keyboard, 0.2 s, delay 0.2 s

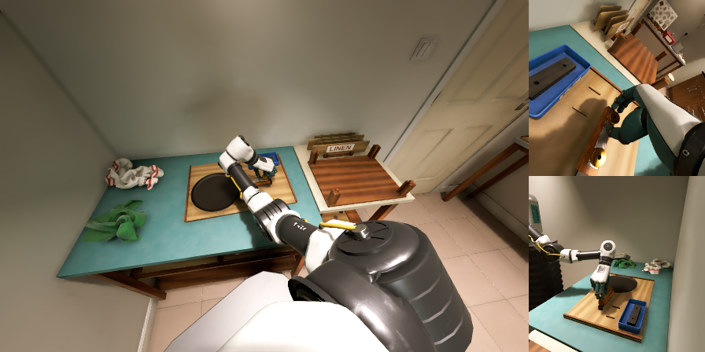R 6 618 566, 0 100 0, 97 0 25, 33, tips 15 23 124, 24 70 125, 7 71 125, -10 41 59, -22 41 54. Base. Head -38 47. Camera 1493, 1 74 67, 100 -1 0

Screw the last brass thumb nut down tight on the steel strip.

> s1 q23 x1 ring 0 0 1 little -1 0 1
